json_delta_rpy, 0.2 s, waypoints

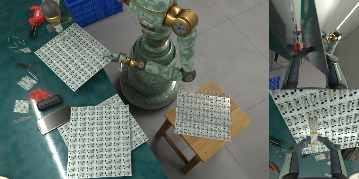R 426 -254 880, 0 0 -100, 31 95 0, 8, tips 0 -9 96, 0 9 96. L 361 -69 812, 50 -81 30, -15 26 95, 0, tips 0 3 95, 0 -5 95. Camera 777 395 1738, -35 -24 -91, -58 81 0

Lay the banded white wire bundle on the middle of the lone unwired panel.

{"right": {"position": {"x": -10.6, "y": -20.0, "z": 0.0}, "rotation": {"roll": -0.3, "pitch": 0.0, "yaw": 7.9}, "grip": 0.01, "thumb": {"thumb_x": 0.0, "thumb_y": 11.9, "thumb_z": -5.9}, "index": {"index_x": 0.0, "index_y": -17.1, "index_z": -9.0}}, "left": {"position": {"x": -33.7, "y": -73.5, "z": -10.0}, "rotation": {"roll": -0.5, "pitch": -0.3, "yaw": -0.1}, "thumb": {"thumb_x": 0.0, "thumb_y": -21.9, "thumb_z": -18.8}, "index": {"index_x": 0.0, "index_y": 32.1, "index_z": -27.0}}}
